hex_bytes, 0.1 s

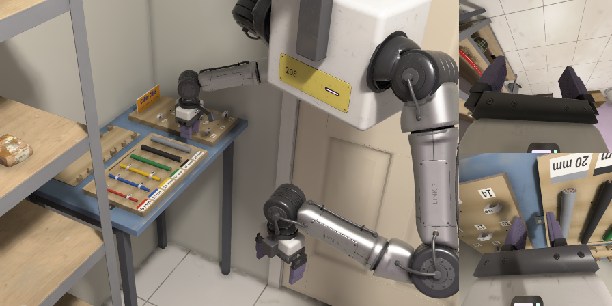R -114 1042 1632, -1 100 0, -47 0 -88, 38. L 132 971 960, 0 100 0, 66 0 -75, 94. Base. Camera 1903, 1 57 82, 100 -2 0

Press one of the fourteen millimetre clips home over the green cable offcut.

85370E80A81481A7FD983800800800800800800000800800800
